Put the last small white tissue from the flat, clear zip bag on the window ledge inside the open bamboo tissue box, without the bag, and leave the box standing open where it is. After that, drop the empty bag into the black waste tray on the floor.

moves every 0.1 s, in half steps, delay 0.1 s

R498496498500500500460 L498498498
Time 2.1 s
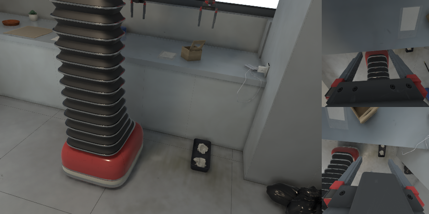C530 R580586662500600500597500474080e533523649 L463593720500600500597500475080e447531674

R484498524496500500460 L473498512500494500500
R467498561492502503460 L433498532500486500500
R448496591486502503500e501482532 L400498551500480500500
R436492596486502503464e507474532 L387498558500478500500
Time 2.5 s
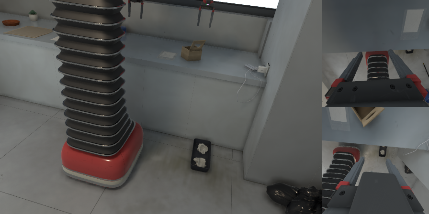C530 R575586672498600495597500474052e533522653 L454593725500600500598500482080e442531678

R424492589486502503500e505470534 L387498556502476500500
R417492582486504505500e502470540 L386498550502476500500
R408492573486504505500e496472549 L386498544500476500500
R404492567486504505500e489474555 L383500539500476500500
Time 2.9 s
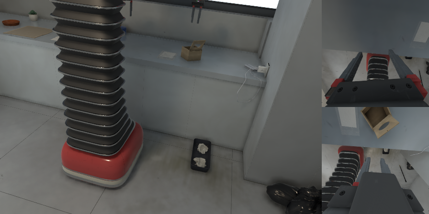C530 R558585690495598483596500472030e533516660 L429593736500600500600500499080e430532687

R399492561486502505500e481476560 L380500533500476500500
R392494554486502505500e478476562 L378498525502476500500
R390492546486502505500e473472561 L375498519500476500500
R385494536484504505500e469468559 L375498515500476500500
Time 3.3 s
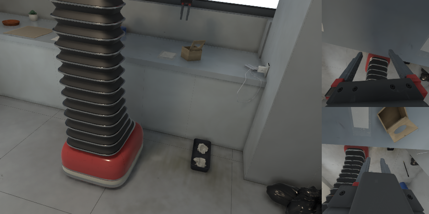C530 R538584700492596473596500470030e528511671 L406593742500600500599500515080e417532693

R384492533484504505500e466464563 L377498511500476500500
R382492527484502505500e462460568 L376500505500476500500
R409492518490502505500e466468549 L377498497500476502500
R451494508496502502500e480482526 L377498489500476502500
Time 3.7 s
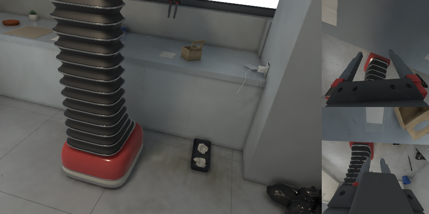C530 R520584705489593465595500469030e521504682 L386594743501600500596500529080e402532697

L378498483500478500500
L379500477500478500500
L379498475500476500500
L381498469500476502500
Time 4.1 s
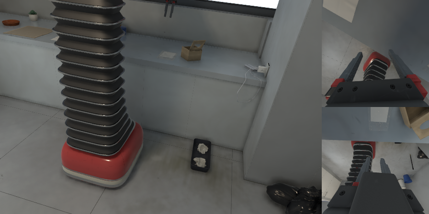C530 R518584705488593465595500468030e520503683 L363594739501600500590500543080e387532698

L382498462500476500500
L385498454500476500500
L389498448500476500500
R500498498 L390498444500476502500
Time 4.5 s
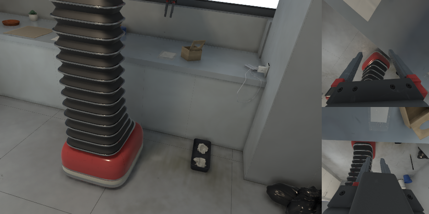C530 R518584705488593465595500468030e520503682 L340594731501600500582500557080e373532696

L392498441500478502500
L394498437500476500500
L399498429500476500500
L403498422500476500500
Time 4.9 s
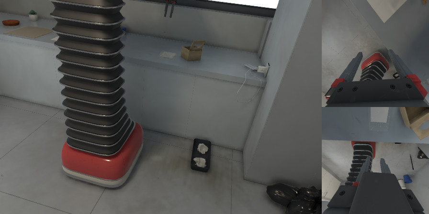C530 R518584705488593465595500468030e520503683 L318594718501600500571500571080e358532691

L408498418500476502500
L410498414500476502500
L412498412500476500500
L412500412500478500500
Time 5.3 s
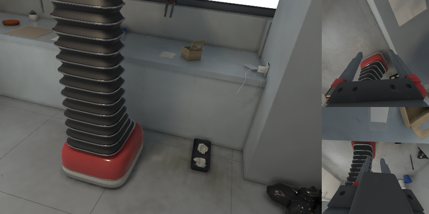C530 R518584705488593465595500468030e520503683 L303594704500600500560500580080e346533683

L433498430500482500500
L464498461
hold
hold
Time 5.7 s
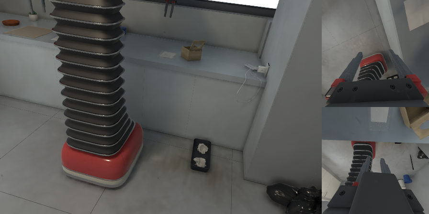C530 R518584705488593465595500468030e520503683 L294595695501600500554499584080e339533678

hold
hold
hold
R500494496 L500496496
L500494496
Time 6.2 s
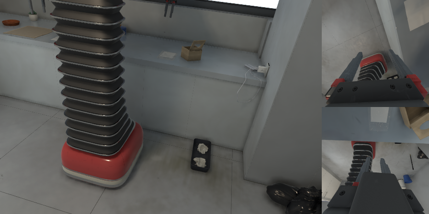C530 R518584705488593465595500468030e520503683 L294595695500600500554500584080e339533678

R502496496
hold
hold
hold
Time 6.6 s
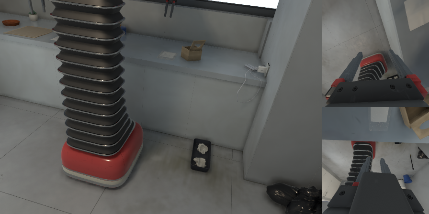C530 R518583705488593465595500468030e520503682 L294594695500600500554500584080e339532678

hold
R500502498e500504504 L502504498e502500500
R500512498e500514504 L502512498e504508500
R500522496e500526504 L502522498e502522500
R500532498e500536504 L502532498e500536502
R502540498e500546504 L500540498
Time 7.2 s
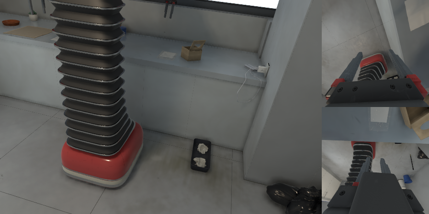C530 R518587705488593465595500468030e520507682 L294597695500600500554500584080e339536678

R502540498e501536506 L500540498e500538498
R500526496e500528504 L500524500
R500518496e500524504 L502518498
R500514498e500522502 L502514498
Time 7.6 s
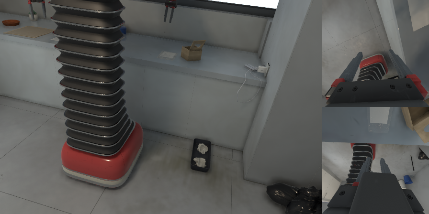C530 R518593705488593465595500468030e520513683 L294604695500600500554500584080e339542678

R500522498e503518506 L502520498e502520502
R500520498e502524504 L500518498e502522504
R500516498e502516504 L500516498e500516500
R500522498e502532502 L500524498e502528504
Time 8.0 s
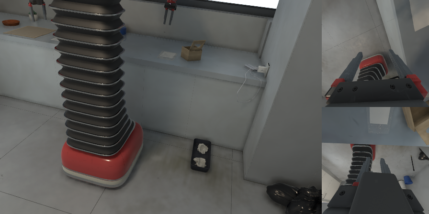C530 R518597705488593465595500468030e520517683 L294608695500600500554500584080e339546678

R500520496e502522504 L500520498e500518500
R500520498e502526504 L500518498
R500522496e502528504 L500518500e503522506
Re502522504 L502514498e503522506
